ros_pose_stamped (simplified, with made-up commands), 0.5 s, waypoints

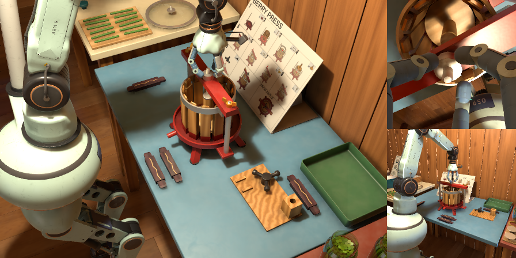R 412 -88 284, 1 0 -100, -87 -49 -1, 33, tips 0 -24 145, 22 0 144, -12 24 144. Base. Camera -53 -998 1136, 28 62 -73, 91 -42 -1
pose: {position: {x: 0.4123, y: -0.0881, z: 0.2842}, orientation: {x: -0.863, y: 0.505, z: -0.003, w: 0.003}}
gripper: {position: 0.0332}
thumb: {thumb_x: 0.0000, thumb_y: -0.0241, thumb_z: 0.1450}
index: {index_x: 0.0223, index_y: -0.0004, index_z: 0.1442}
middle: {middle_x: -0.0123, middle_y: 0.0244, middle_z: 0.1441}
base: {forward: 0.0000, left: 0.0000, turn_left: 0.000}

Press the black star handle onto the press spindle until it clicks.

pose: {position: {x: 0.4403, y: -0.1920, z: 0.3072}, orientation: {x: -0.917, y: 0.398, z: -0.001, w: 0.002}}
gripper: {position: 0.0388}
thumb: {thumb_x: 0.0000, thumb_y: -0.0271, thumb_z: 0.1463}
index: {index_x: 0.0248, index_y: 0.0125, index_z: 0.1468}
middle: {middle_x: -0.0226, middle_y: 0.0153, middle_z: 0.1469}
base: {forward: 0.0001, left: -0.0001, turn_left: 0.000}
